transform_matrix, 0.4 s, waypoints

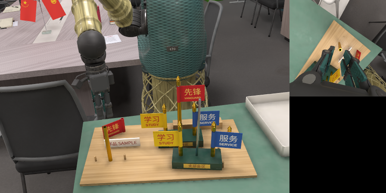R 867 -241 235, 0 0 -100, -92 -39 0, 30. Base. Camera 1744 -5 765, -87 -9 -48, -6 99 -8
matrix: 0.395 -0.919 -0.003 0.867 -0.919 -0.395 0.003 -0.241 -0.005 0.002 -1.000 0.235; gripper: 0.030
base: 0.000 0.000 0.000

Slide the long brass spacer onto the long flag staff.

matrix: 0.405 -0.914 0.001 0.866 -0.914 -0.405 -0.002 -0.263 0.002 0.000 -1.000 0.198
